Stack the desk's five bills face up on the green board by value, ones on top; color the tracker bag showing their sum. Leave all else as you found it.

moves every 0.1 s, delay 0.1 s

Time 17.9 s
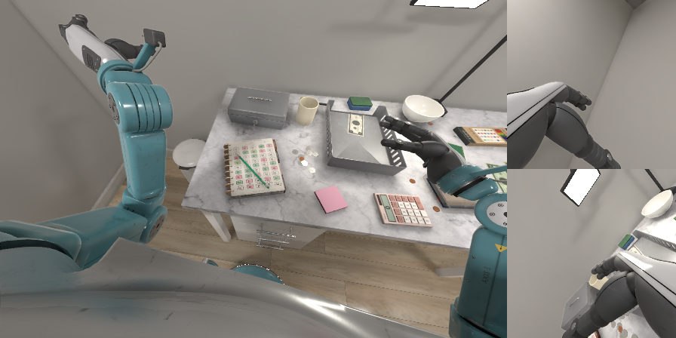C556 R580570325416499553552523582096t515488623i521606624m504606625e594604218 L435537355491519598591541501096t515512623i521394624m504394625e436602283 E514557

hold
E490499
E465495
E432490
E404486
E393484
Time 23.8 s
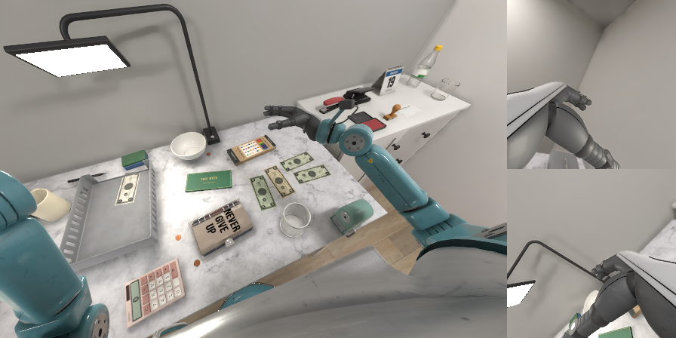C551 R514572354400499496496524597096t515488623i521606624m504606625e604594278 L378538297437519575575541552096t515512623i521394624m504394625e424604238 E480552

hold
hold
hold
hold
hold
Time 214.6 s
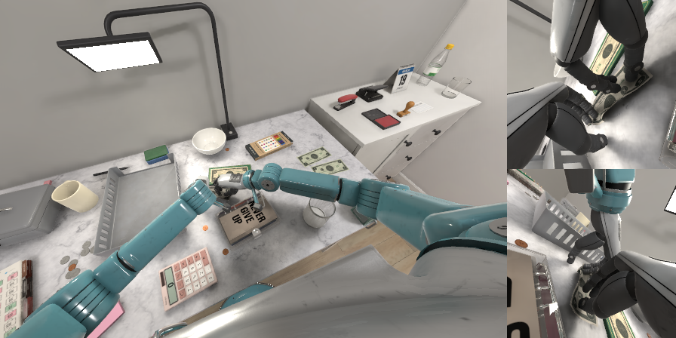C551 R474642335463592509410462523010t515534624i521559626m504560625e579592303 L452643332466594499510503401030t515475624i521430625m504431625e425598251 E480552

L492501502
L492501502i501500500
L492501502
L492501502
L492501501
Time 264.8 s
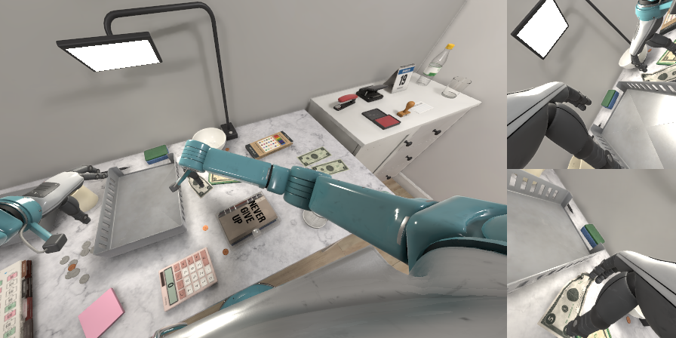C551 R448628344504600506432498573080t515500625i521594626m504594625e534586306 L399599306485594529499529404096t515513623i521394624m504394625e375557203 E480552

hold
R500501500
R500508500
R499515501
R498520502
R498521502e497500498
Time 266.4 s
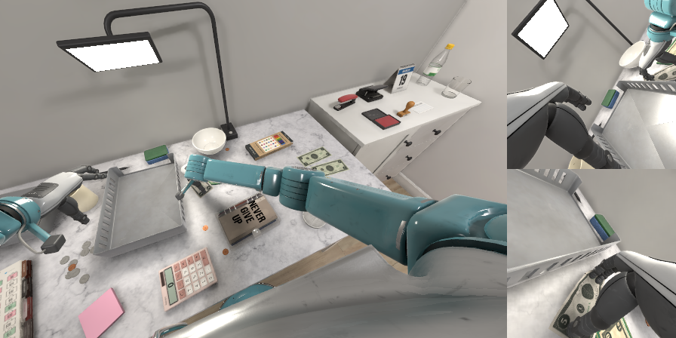C551 R446643346504600506432499573080t514499625i521593626m504594625e530584305 L399599306485594529499529404096t515513623i521394624m504394625e375557203 E480552

hold
R501504500e501499502
Re501497503
hold
hold
R502503500
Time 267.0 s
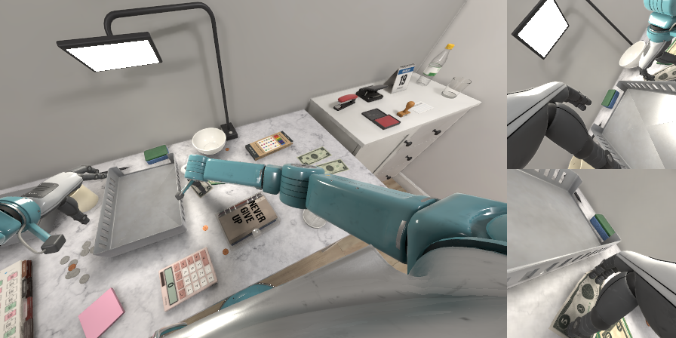C551 R446643346504600506432499573080t514499625i521593626m504594625e530583307 L399599307485594529499529404096t515513623i521394624m504394625e375557203 E480552

hold
R501502500m500499500
R501501500
hold
Rt501502500
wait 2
Rt501506501i500497500m500498500
R500502500t501510501i500494500m500496500
Rt501511501i500494501
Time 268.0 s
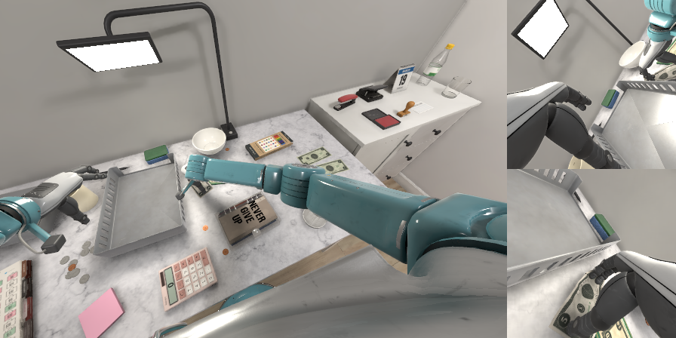C551 R446643346504600506432499573077t515500625i521592626m504592625e531583307 L399599306485594529499529404096t515513623i521394624m504394625e375557203 E480552

Rt501511500i500495500m500497499
R501503501t501510500i500496500m500497500
Ri500496500m500497500
Rt501509500i500495500m500496500
Rt501509500m500496500
R500502500t501509499i500495499m500496499
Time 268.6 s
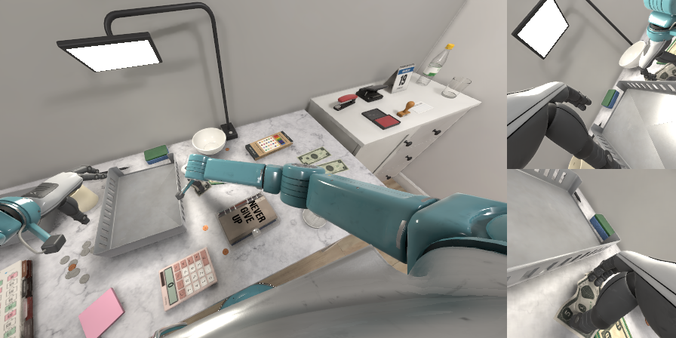C551 R446643346504600506432499573063t515508625i521585626m504586625e531583307 L399599306485594529499529404096t515513623i521394624m504394625e375557203 E480552

Rt501509499i500495499m500496500
Rt501510499i500494499m500495500
Rt500509499i500493499m500494500
Rt500506500i500495500
Rt500503500m500496500
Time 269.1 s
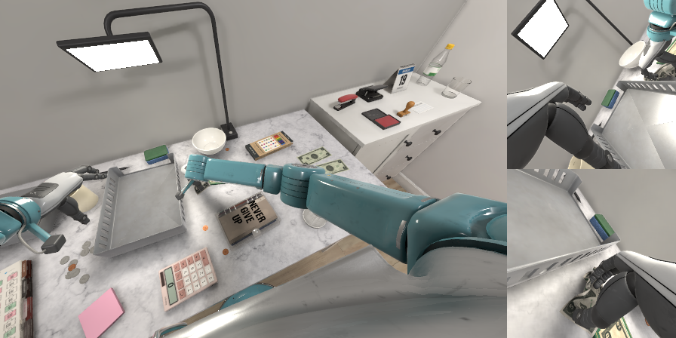C551 R446643346504600506432499573047t515517624i521578625m504580625e531583307 L399599306485594529499529404096t515513623i521394624m504394625e375557203 E480552

Rm500497500
R501502501m500497500
Rt500501500
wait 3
R501501500t500501500
R501500500t499500500i501500500m500501500
R501498500t500499500i500501500
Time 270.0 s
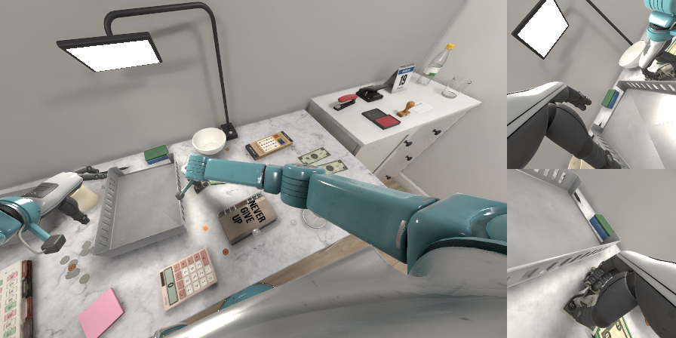C551 R446643346504600506432498573042t515518624i521576625m504575625e531583307 L399599306485595529499529404096t515513623i521394624m504394625e375557203 E480552

R500497500m500502500
R500496500t500499500
R500496500
R500496501
R500495501
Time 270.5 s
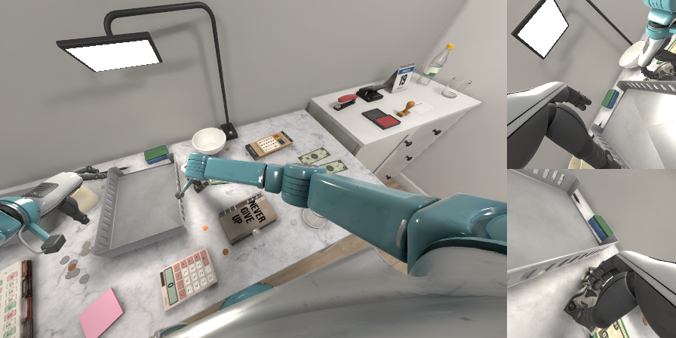C551 R447641346504600506432498573045t515517624i521577625m504577625e531583307 L399599306485594529499529404096t515513623i521394624m504394625e375557203 E480552

R500493500
R500492500
R500489500
R500487500e502494506
R500486499
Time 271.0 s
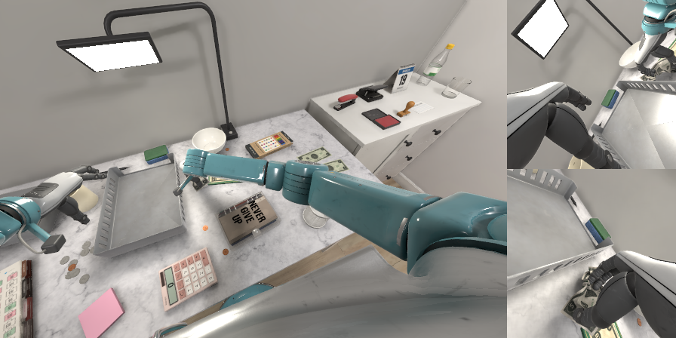C551 R446636346504600506432498573045t515517624i521577625m504577625e532581309 L399599306485594529499529404096t515513623i521394624m504394625e375557203 E480552

R500488500
R500493500
hold
hold
hold
R506498502501494500500
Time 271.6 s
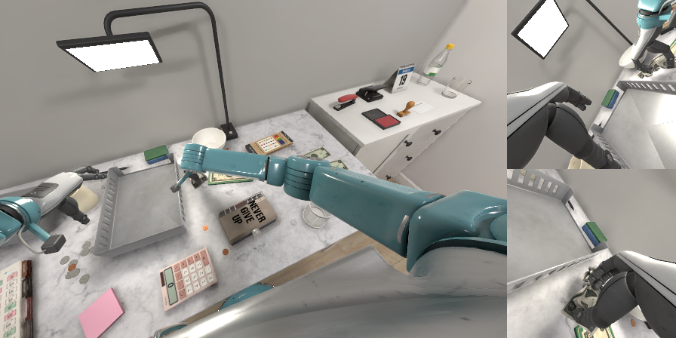C551 R447633346504600506432498573045t515517624i521577625m504577625e533580310 L399599306485595529499529404096t515513623i521394624m504394625e375557203 E480552

R514496504502487499500
R523494507502480498500
R528492509502475498500
R532493511502472499500
R534496511501471499500
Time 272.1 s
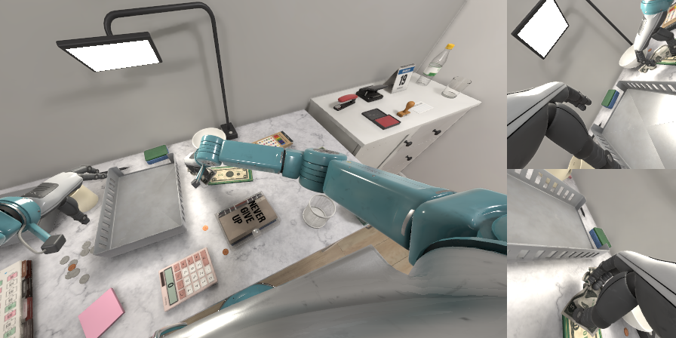C551 R455630349504599510415498553045t515517624i521577625m504577625e545579315 L399599306485594529499529404096t515513623i521394624m504394625e375557203 E480552

R534499511499471499500
R533502511497471499500
R531505511496473500500
R527508510497476501500
R518514506498484501500
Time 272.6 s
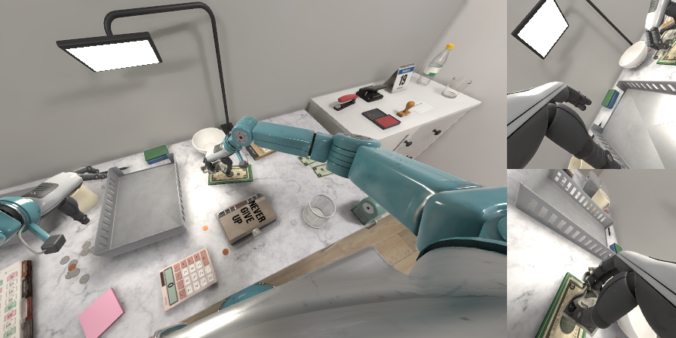C551 R472630355499600510400499504045t515517624i521577625m504577625e560573321 L399599306485594529499529404096t515513623i521394624m504394625e375557203 E480552

R509519503498491500500
R503519501
R501517500
R500513499
R500509500
